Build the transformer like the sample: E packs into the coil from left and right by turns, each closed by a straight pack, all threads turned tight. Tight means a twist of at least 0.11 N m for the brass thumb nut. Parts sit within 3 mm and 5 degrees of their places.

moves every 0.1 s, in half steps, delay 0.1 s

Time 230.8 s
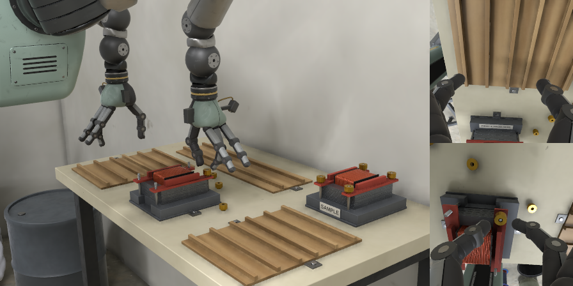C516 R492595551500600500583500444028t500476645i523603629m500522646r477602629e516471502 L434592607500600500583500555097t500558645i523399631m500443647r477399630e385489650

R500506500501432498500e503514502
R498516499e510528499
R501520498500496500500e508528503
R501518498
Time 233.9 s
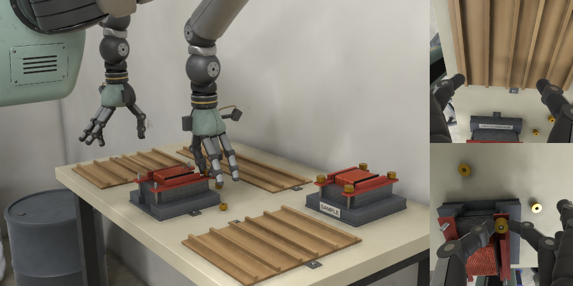C516 R492599551500600500557500418012t500484645i523578645m500514646r477582644e521482499 L434592607500600500583500555095t500557645i523399631m500444647r477399630e385489650

Lt500489500m500510500
R500494496m500501500 L502498497500498500500m500511500
R500480496t500500499m500501500 L519498493500484500500t500494500m500512500
R503466488500506500500t500498499m500503500 L539498487500468500500t500495499m500512500
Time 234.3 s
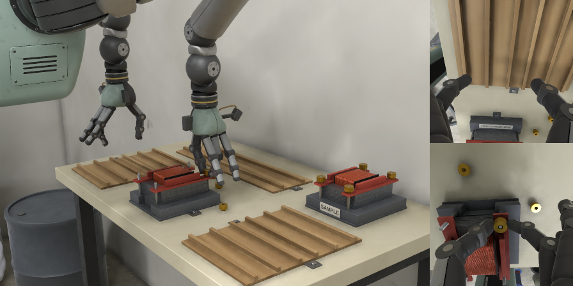C516 R492598551500600500557500418017t500481645i523579645m500515646r477583643e521480498 L435592606500600500582500557074t500548645i523400631m500456647r477399630e387489650

R513468456500530500500t500494499i500508495m500506500r500506496e511476457 L567498480502444501500t500494499m500512500
R521478426500556500500t500492500i500511493m500508500r500508495 L591498475502424501500t500493500m500512500
R527490404502572501500i500513492m500507500r500514490 L608498471500414500500t500492500m500510500
R531496394502582501500i500513491r500513490 L615498468501406498500t500490500m500505500e603506463
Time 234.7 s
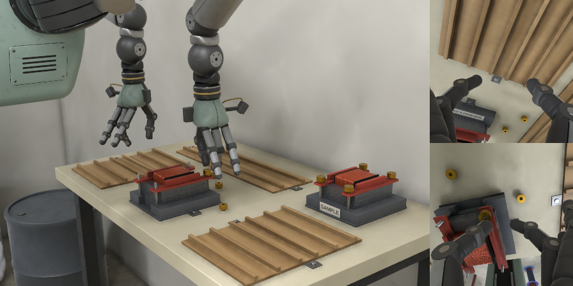C516 R496593541500600500532500405028t500476645i523587640m500522646r477589640e525478484 L451592603499600500549500587054t500542645i523400631m500470647r477399630e406490646

R531498394500586500500i500512491r500509493 L614498470501402498500t500489500m500504500e597508459
R529498398500586500500i500509493r500507495e512530375 L611498470501404498500m500501500r500499499e593508454
R528498395500586500500i500506495e502536365 L611502473500404500500t500493498i500499499m500515496r500500499e593498445
R530498396499584502500r500502498e489526370 L611508473501408498500t500499500i500498498m500501500r500499499e589506440
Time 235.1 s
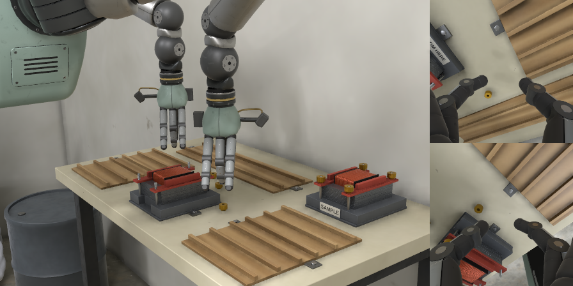C516 R503592518500600500469500405033t500473645i523600631m500525646r477601630e527483456 L476593596499600500479500598039t500531645i523400631m500474647r477399631e427490636

R528500402499578502500e480530378 L592536478501424498500t500497500r500498498e571534448
R524498416500570500500r500502498e473536389 L566562482499444497500t500497501i500496497e552552455
R516498437500554500500 L536566492499466497500r500496496e534552472
R510498461498536499500 L514550500501486498500i500498498
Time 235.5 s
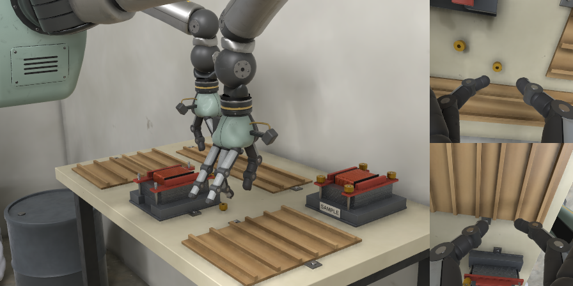C516 R509593497500600500423500436034t500473645i523602629m500525646r477600631e522489431 L495602592499600500433499575034t500528645i523399630m500476646r477400632e439499626

R503498483498516499500 L501526503499496497500
Rr500503497 L496508502r500497498
hold
Lr500497497
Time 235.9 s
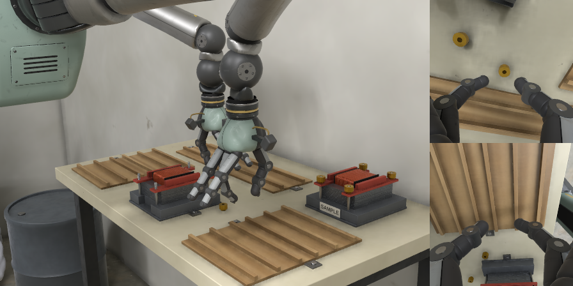C516 R510593494500600500416500445034t500473645i523602629m500525646r477601631e520489429 L496607592500600500431500572033t500527645i523398629m500475647r477399631e439501626

Lr500499499
hold
L496498502
R496498502
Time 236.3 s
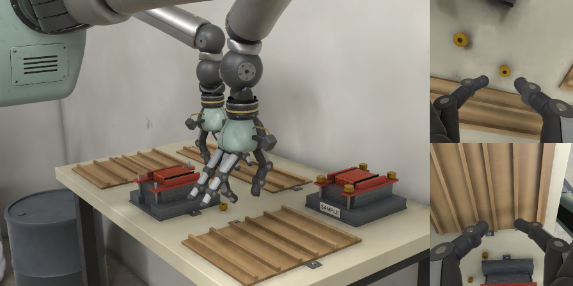C516 R510593494500600500417500445034t500473645i523602629m500525646r477601631e520489429 L496607592500600500431500572033t500527645i523398629m500475647r477398629e439501626

hold
hold
hold
L492518502
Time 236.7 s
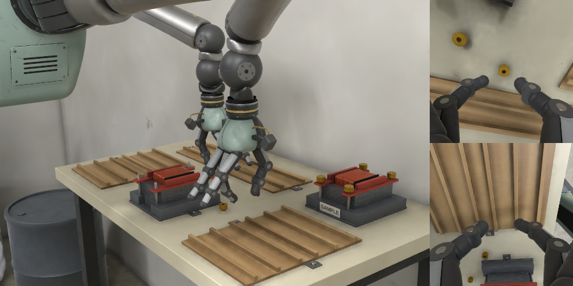C516 R510593494500600500417500445034t500473645i523602629m500525646r477601631e521489429 L496607592500600500431500572033t500527645i523398629m500475647r477398629e439501626

L489534503
L491536504
L494528501
L496516500
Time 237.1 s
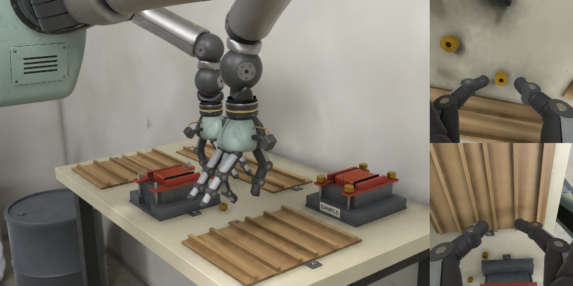C516 R510593494500600500417500445034t500473645i523602629m500525646r477601631e521489429 L495614592500600500431500572033t500527645i523398629m500475647r477398629e439506626

R497498501
hold
L497500501500500500500
Lt500498500m500502500
Lt500494500m500505500
Lt500491500m500509500
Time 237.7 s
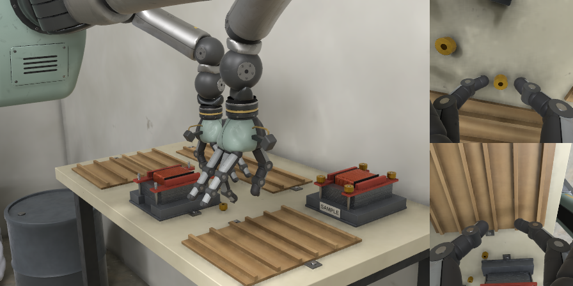C516 R510593494500600500417500445034t500473645i523602629m500525646r477601631e521489429 L495615592500600500431500572031t500525645i523398629m500477647r477398629e439506625

Lt500489500m500511500
Lt500496500m500502500
Lt500492498i500502502m500510497r500502502
Lt500487495i500506505m500518492r500506505
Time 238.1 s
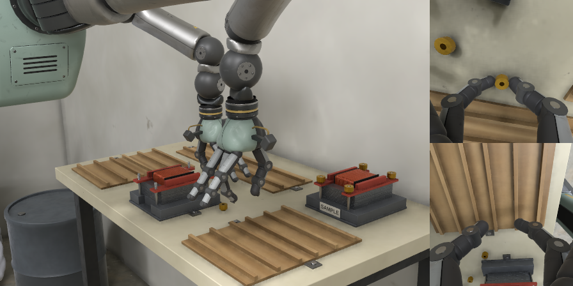C516 R510593494500600500417500445034t500473645i523602629m500525646r477601631e521489429 L494615592500600500431500572016t500518645i523398630m500484646r477398630e439506625

Lt500484493m500522490
Lt500485494i500506505r500506505
Li500506505r500506505
Li500507505r500507505
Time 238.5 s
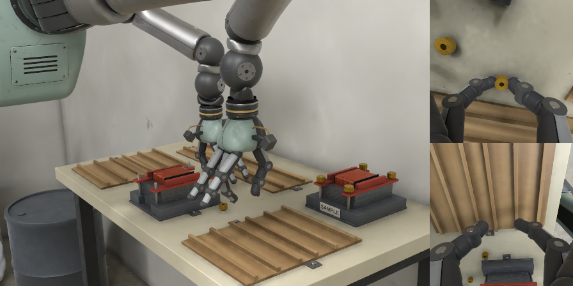C516 R510593494500600500417500445034t500473645i523602629m500525646r477601631e521489429 L495615592500600500431500572012t500516644i523405635m500486646r477405635e439506625

Li500507505r500506504
Lr500504503
Li500497497r500496497
Li500496497r500495496
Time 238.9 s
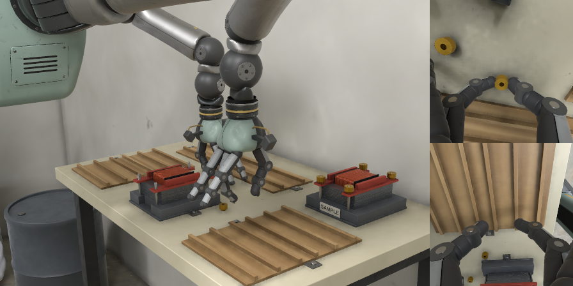C516 R510593494500600500417500445034t500473645i523602629m500525646r477601631e521489429 L495615592500600500431500572012t500516644i523411640m500486646r477409638e439506625

Li500495496r500497498
Li500492494
Li500493494
Li500493494r500497498
